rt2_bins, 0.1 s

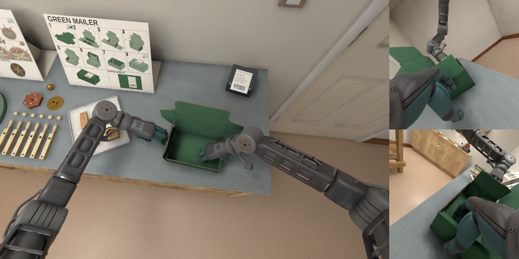R 385 -77 836, -6 -1 -100, 2 100 -1, 53, tips 16 7 124, 21 77 124, 4 75 123, -12 74 122. L 457 158 873, -7 -29 -95, 21 93 -30, 51, tips 15 -14 124, 21 -80 125, 4 -79 125, -13 -81 121. Base. Head 0 69. Camera 216 0 1617, 36 0 -93, 0 -100 0

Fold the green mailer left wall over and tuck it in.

0 128 128 128 128 128 128 120 128 128 128 128 128 128 128 128 128 128 128 128 128 127 128 128 128 128 118 128 128 128 128 128 128 128 128 128 128 128 128 128 128 128 128 128
